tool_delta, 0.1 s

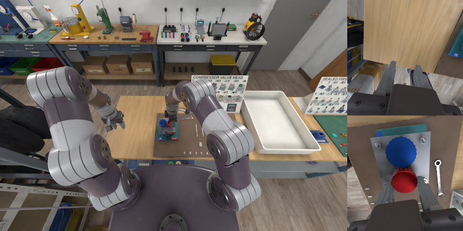R -7 714 444, 0 100 -1, -7 1 100, 49. L -317 645 373, 0 100 2, 100 0 4, 37. Base. Head 0 55. Camera 861, 0 82 57, 100 0 0

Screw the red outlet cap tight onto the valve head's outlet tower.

R501496500500500547491 L500500500 B500500500 E500500
